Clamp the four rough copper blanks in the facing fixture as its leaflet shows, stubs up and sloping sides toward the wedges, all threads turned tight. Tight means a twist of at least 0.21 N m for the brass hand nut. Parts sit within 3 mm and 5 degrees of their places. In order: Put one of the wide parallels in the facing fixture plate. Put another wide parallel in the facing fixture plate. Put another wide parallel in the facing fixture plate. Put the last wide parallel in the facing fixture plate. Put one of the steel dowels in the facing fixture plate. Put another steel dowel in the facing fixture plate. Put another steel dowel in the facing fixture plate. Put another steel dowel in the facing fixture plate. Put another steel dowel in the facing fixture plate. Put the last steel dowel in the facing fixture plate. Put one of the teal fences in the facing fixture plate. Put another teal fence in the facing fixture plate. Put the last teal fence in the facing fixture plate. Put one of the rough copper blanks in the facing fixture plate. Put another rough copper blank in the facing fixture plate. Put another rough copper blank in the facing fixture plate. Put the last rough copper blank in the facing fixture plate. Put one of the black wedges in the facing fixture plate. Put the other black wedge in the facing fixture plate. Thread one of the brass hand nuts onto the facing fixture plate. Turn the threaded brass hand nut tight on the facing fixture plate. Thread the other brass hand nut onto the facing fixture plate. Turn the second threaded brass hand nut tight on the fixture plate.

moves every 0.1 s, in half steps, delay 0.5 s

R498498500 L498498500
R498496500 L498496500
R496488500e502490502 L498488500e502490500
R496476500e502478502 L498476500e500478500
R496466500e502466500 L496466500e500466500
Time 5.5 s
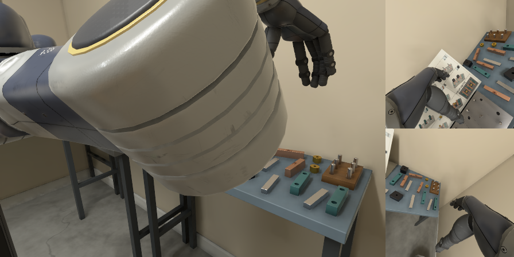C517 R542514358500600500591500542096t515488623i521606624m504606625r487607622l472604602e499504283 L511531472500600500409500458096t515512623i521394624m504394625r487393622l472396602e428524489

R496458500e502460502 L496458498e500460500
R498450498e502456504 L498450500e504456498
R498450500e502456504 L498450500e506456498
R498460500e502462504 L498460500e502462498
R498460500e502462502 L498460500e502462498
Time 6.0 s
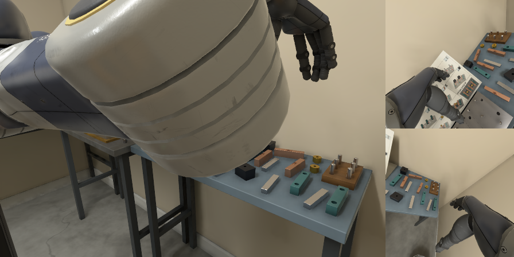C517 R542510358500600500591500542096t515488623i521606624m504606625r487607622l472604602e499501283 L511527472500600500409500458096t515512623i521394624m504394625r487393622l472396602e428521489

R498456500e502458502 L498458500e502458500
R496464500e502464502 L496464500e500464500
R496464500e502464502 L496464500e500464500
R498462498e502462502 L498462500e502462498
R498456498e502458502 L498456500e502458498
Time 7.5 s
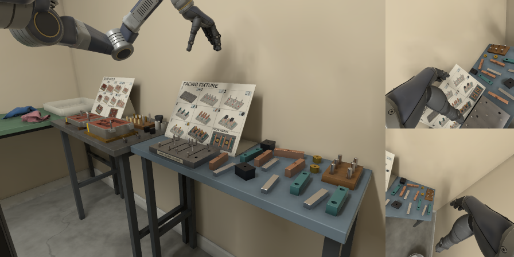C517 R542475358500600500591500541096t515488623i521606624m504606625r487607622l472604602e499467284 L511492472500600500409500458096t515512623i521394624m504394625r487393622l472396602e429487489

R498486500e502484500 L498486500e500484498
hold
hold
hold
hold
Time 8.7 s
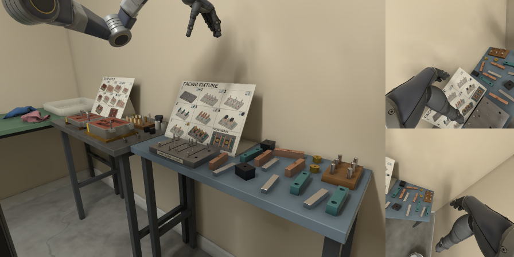C517 R542464358500600500591500542096t515488623i521606624m504606625r487607622l472604602e499454283 L511482472500600500409500458096t515512623i521394624m504394625r487393622l472396602e428474489

Rr501496473l502486462
Rl500500483
hold
R494504498t500508501i500489501m500492500r500500499l501501498 L488504497500502500500
R490512495500496500500t500512501i500485501m500488500r500500499 L474516495500504500500
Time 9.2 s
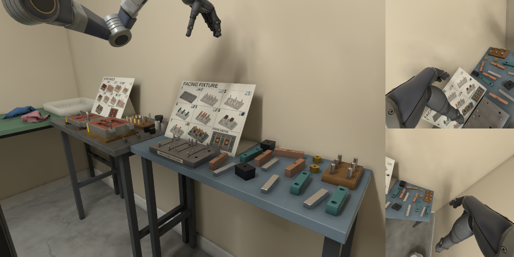C517 R542464358500600500591500542096t515488623i524605624m506606625r489541583l478542589e499454283 L511482472500600500409500458096t515512623i521394624m504394625r487393622l472396602e428474489

R488522495500494500500t500512501i500487500m500488500 L456532492500506500500
R486526495500494500500t500512500i500489500m500488500l500500499 L441546489500510500500
R482532493500494500500t500513500i500488500m500488500 L429556486500512500500
R480538493500492500500t500513500i500488500m500488500 L423560484500512500500e428560504
R478544491500490500500t500512500i500488500m500488500 L419562484500514500500e420562498
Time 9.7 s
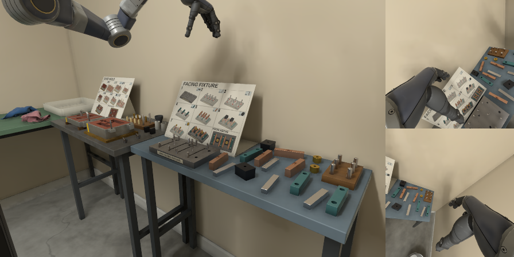C517 R542465358500600500591500542093t515492624i524598626m506602625r490540567l479539561e499455283 L509483472500600500409500459096t515512623i521394624m504394625r487393622l472396602e427475489

R478548491500490500500t500511500i500488500m500488500 L419564484500514502500e417566487
R478548491500490500500t500510500i500495500m500488500 L419566484498514502500e413568473
R477550489500488500500t500508500i500495500m500495500 L419566484498514500500e408568461
R477552489500488500500t500503500i500498500m500496500 L419564484500514500500
R476552491500488500500t500499500i500499500m500499500e473542482 L419564484500514502500
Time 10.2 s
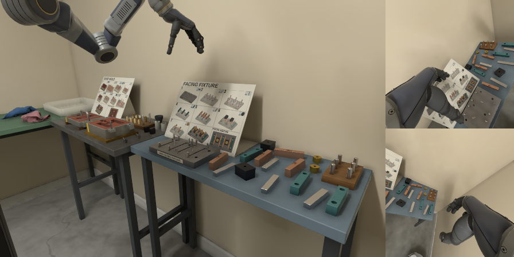C517 R538474356500600500588500548053t515512624i524578625m506582625r490540566l479539560e496462279 L492497469500600501405501469096t515512623i521394624m504394625r487393622l472396602e412489491

R476552491500490500500t500506499i499496499m500495499r500500499l500500499e469540480 L419564484500514502500
R477552489500490498500t500502500i500499500m500499500r500500499l501500500 L419566484500512502500
R480542491500490500500t500506499i500497499m500497499 L435552486500510500500e434552394
R488524493t500499500i500502500m500501500r500500501l500500501 L460528492500506500500e472534426
R494512498500498500500 L480514497500504502500e494520458
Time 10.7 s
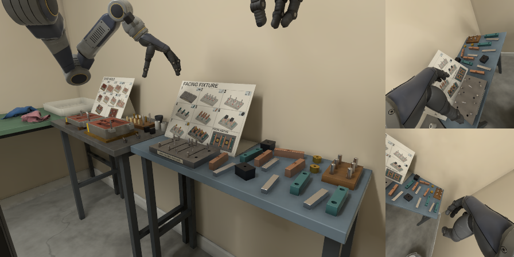C517 R532489354500600500582500557031t515524624i524569626m506570625r490540566l479539560e490475274 L470516464500600500402501482096t515512623i521394624m504394625r487393622l472396602e386508482

R496508500 L486514499e504522460
R496508500500498500500 L484514499500502502500e511528449
R494508498 L482508499500504500500e528536435
R492508496500498500500 L486504503504502498500e569552406
R492508496500498500500 L484508501502502498500e609554376
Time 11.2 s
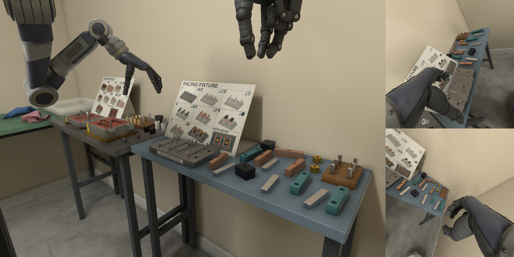C517 R527500352500600500577500563025t515527624i524567625m506567625r490540566l479539560e483484271 L454528460501600500400501491096t515512623i521394624m504394625r487393622l472396602e366524457

R494510498500498500500 L480514491498502502500e613534376
R496510498500498500500 L480516491498502504500
R494508498500498500500 L480516493500504502500
R488516499500496498500 L466524496500504500500e575490414
R482530497500492498500 L450538491500508500500e575478406
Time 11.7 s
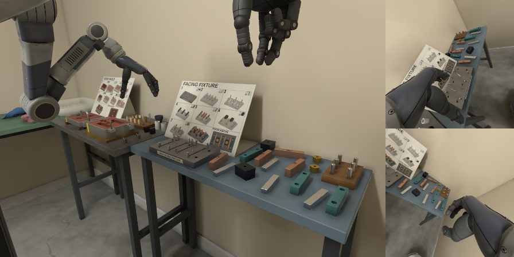C517 R526502351500600500576500565027t515526624i523568625m506568625r490540566l478539560e481486270 L450531461501600502400501494096t515512623i521394624m504394625r487393622l472396602e374533438

R480538493500492500500 L439550487500510502500e555472419
R478544491500490500500 L431556484500512502500e528476435
R476548491500488500500 L423562484500514502500e507480452
R476550493500488500500 L417566485500514502500e494486464
R476552493500490500500 L417566487500514500500e485492475
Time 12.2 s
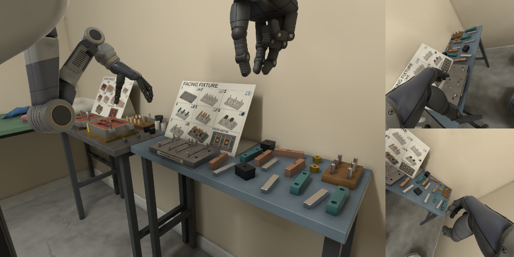C517 R525507351500600500574500567027t515526624i523568625m506568625r490540566l478539560e478489269 L444537459501600500400501497096t515512623i521394624m504394625r487393622l472396602e400537410

R476552493500490500500 L417566487500514500500e479498485
R476552491500488500500 L419566486500514502500e482500491
R476552491500488500500 L419564486502514502500
R476550491500490500500 L419564486502514502500
R476548491500490500500 L419564488500514502500
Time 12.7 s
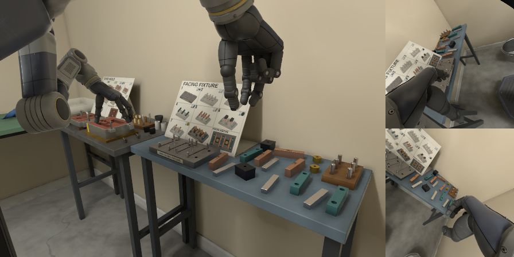C517 R520520348500600500567500574027t515526624i523568625m506568625r490540566l478539560e467499268 L424554454501600500400501509096t515512623i521394624m504394625r487393622l472396602e408530392

R478544493500490500500 L419566488500514502500
R482536495500492500500 L419566486500514502500
R484530495500494500500 L421562486500514500500
R488526495500494500500 L433552488500512500500
R490520495 L446542491500508502500
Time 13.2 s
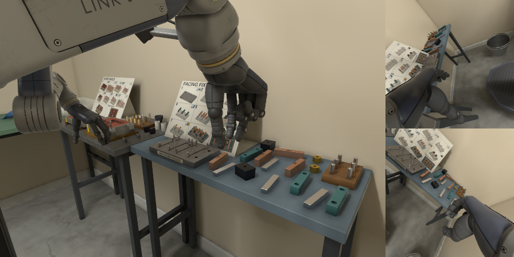C517 R514535345500600500559500581027t515526624i523568625m506568625r490540566l478539560e453507268 L402572450501600500403501522096t515512623i521394624m504394625r487393622l472396602e405530391

R492516498500498500500 L462530494500506502500
R494512498500496500500 L476518497500504502500
R496506500 L488508497
hold
hold
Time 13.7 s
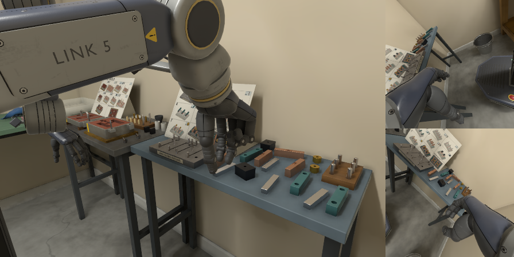C517 R510544344500600500553500585027t515526624i523568625m506568625r490540566l478539560e444510269 L382589446501600500406501534096t515512623i521394624m504394625r487393622l472396602e403534400

hold
hold
hold
R496498500e500494494 L496502502
hold
L498500502
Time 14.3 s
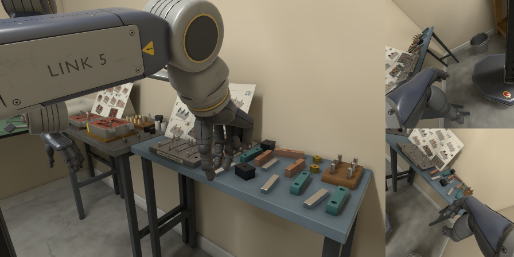C517 R509546343500600500551500586027t515526624i523568625m506568625r490540566l478539560e442511269 L377592445500600500407500536096t515512623i521394624m504394625r487393622l472396602e402535403

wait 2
B501500501
B507502507
B518506519
B530511533
R507502510498500500500 B540515544
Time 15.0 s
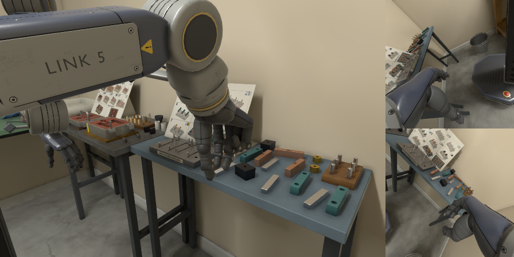C517 R509546343500600500551500586027t515526624i523568625m506568625r490540566l478539560e442510269 L377592445500600500407500536096t515512623i521394624m504394625r487393622l472396602e402535403

B548518552
B553521557
B554521559
B551520557
B546518552
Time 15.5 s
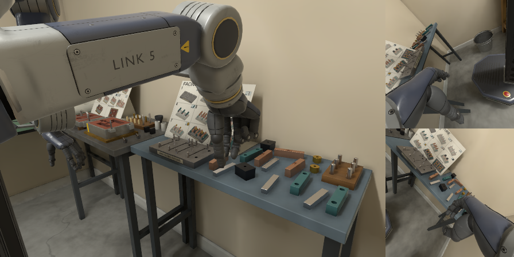C517 R517546358500600501545499589027t515526624i523568625m506568625r490540566l478539560e453510277 L378592450501600501404500529096t515512623i521394624m504394625r487393622l472396602e405535409

B539515544
B530511533
B518507520
hold
hold
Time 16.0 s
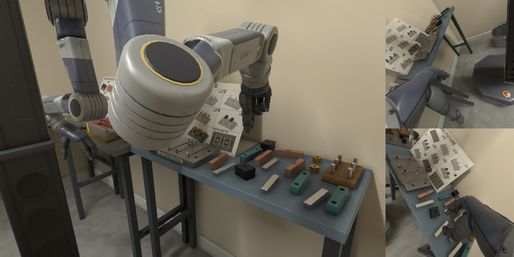C517 R537547408500600500524500597027t515526624i523568625m506568625r490540566l478539560e491510313 L381592468500600500400500508096t515512623i521394624m504394625r487393622l472396602e416535432

hold
hold
hold
hold
hold
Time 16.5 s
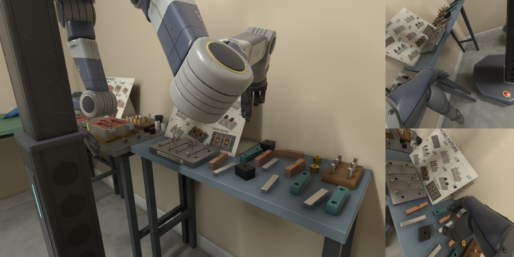C517 R541546429500600500516500599027t515526624i523568625m506568625r490540566l478539560e506510334 L381592475500600500400500499096t515512623i521394624m504394625r487393622l472396602e419535444

hold
hold
hold
R502504496500492500500
R508512492500484500500
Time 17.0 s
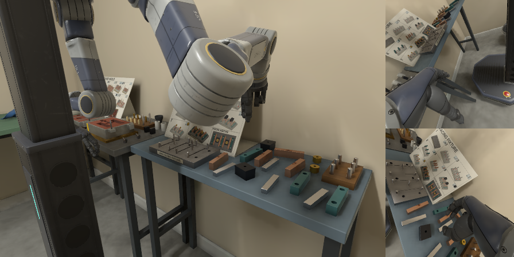C517 R541546428500600500516500599027t515526624i523568625m506568625r490540566l478539560e506510334 L381592474500600500400500499096t515512623i521394624m504394625r487393622l472396602e419535444

R513520485500478500500
R517526479502472500500
R521532475502468500500
R523534475502466500500
R523536475502464500500
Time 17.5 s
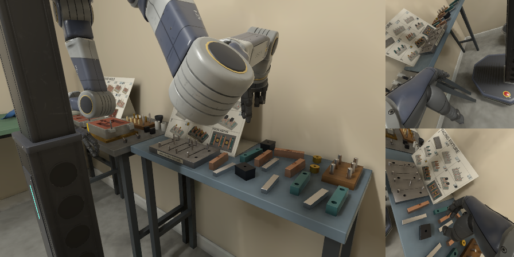C517 R541547427500600500512500599027t515526624i523568625m506568625r490540566l478539560e506509334 L380592474500600500400500499096t515512623i521394624m504394625r487393622l472396602e419535444

R521536475500464500500
R521536477500464500500
R519538477502464500500
R519538479502464500500
R519538479502464500500e537494522
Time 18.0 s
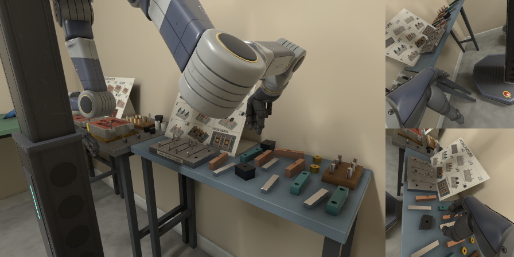C517 R547555421499600502483498599027t515526624i523568625m506568625r490540566l478539560e510507333 L381592474500600500400500499096t515512623i521394624m504394625r487393622l472396602e419535444

R517540481502464500500e537492524
R515542483500464500500
R513544485500464500500
R511544487500466500500
R506540492500474500500
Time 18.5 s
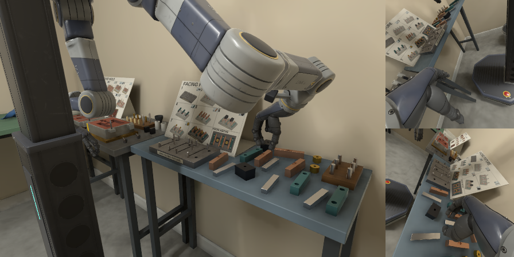C517 R553566415498600503450497587027t515526624i523568625m506568625r490540566l478539560e517507338 L381592474500600500400500499096t515512623i521394624m504394625r487393622l472396602e419535444

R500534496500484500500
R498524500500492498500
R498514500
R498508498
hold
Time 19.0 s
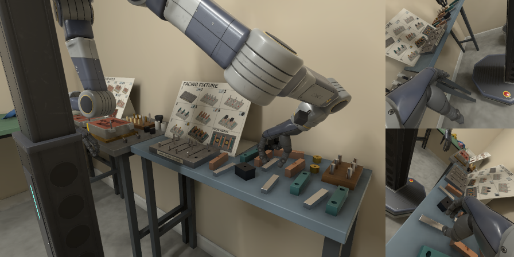C517 R557579411496600503425495566027t515526624i523568625m506568625r490540566l478539560e527506346 L381592474500600500400500499096t515512623i521394624m504394625r487393622l472396602e419535444

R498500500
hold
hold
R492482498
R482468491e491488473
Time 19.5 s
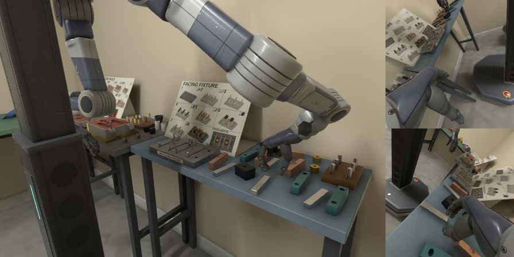C517 R558584410496600503421496561027t515526624i523568625m506568625r490540566l478539560e529508350 L381592474500600500400500499096t515512623i521394624m504394625r487393622l472396602e419535444

R459474476e472492458
R440488465e453502451
R446506471e456508466
R463518482
R482520491
R496516498
R500510500
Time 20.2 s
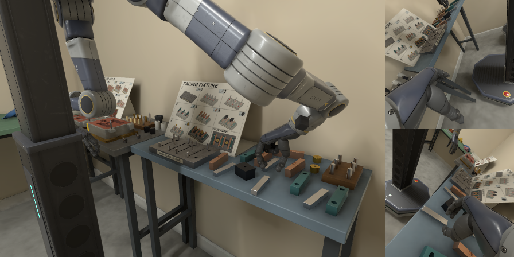C517 R554580408497600502421496561027t515526624i523568625m506568625r490540566l478539560e526506345 L381592474500600500400500499096t515512623i521394624m504394625r487393622l472396602e419535444

hold
hold
hold
hold
R498510500
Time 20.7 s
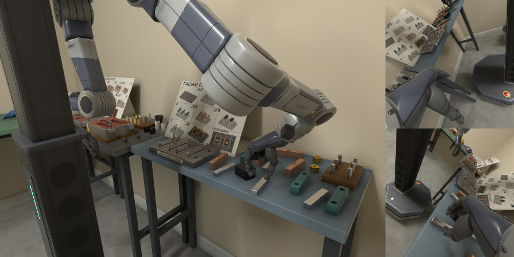C517 R545583403497600503421496562027t515526624i523568625m506568625r490540566l478539560e518508340 L381592474500600500400500499096t515512623i521394624m504394625r487393622l472396602e419535444

R496522500
R496530502
R498532502
R498524500
R498514500
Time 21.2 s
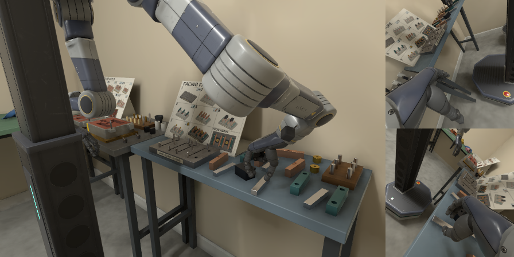C517 R545584403497600503421496562027t515526624i523568625m506568625r490540566l478539560e518509340 L381592474500600500400500499096t515512623i521394624m504394625r487393622l472396602e419535444

R498506500
hold
hold
Rt500503500i500497500m500497500
Rt500504500m500496500
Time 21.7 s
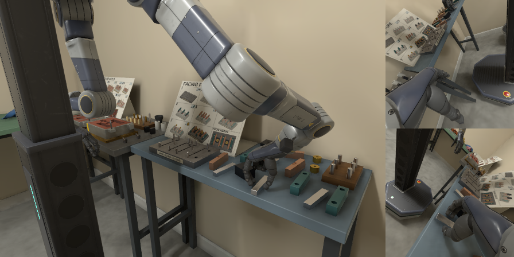C517 R545591403497600503421496561027t515526624i523568625m506568625r490540566l478539560e518512343 L381592474500600500400500499096t515512623i521394624m504394625r487393622l472396602e419535444

Ri500496500m500496500
Rt500503500i500496500m500496500
Rt500503500i500496500m500496500
Rt500503500i500496500m500496500
Rt500503500i500496500m500496500
Rt500499500i501500500m501500500
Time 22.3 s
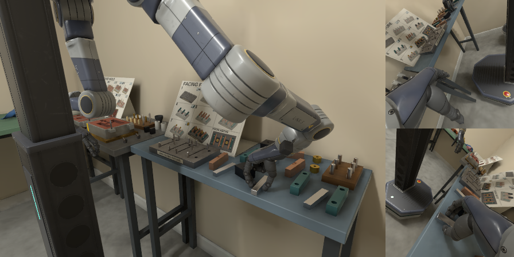C517 R545592403497600503421496562022t515529624i523566625m506565625r490540566l478539560e518512344 L381592474500600500400500499096t515512623i521394624m504394625r487393622l472396602e419535444

Rt501508498i500497499m500496498r500500499l500500499
Rt502518494i499493497m500492496r500500497l501500497
Rt502524491i498489496m499489495
Rr500500497l501501497
Rm499488495r500500497l501501497
Rr500500497
Rr500500497l500500498
